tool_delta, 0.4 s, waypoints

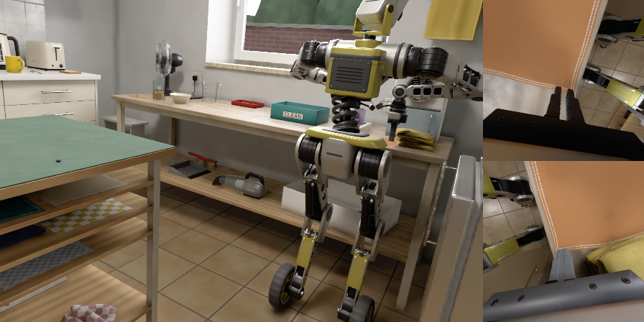R 701 301 1591, 0 100 0, 53 0 85, 0. L 538 310 1698, 0 100 0, -53 0 -85, 11. Base. Camera 1121, 2 28 96, 100 -8 0

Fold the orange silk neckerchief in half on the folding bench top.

R507503465500500500524 L502461485500500500548 B500500500
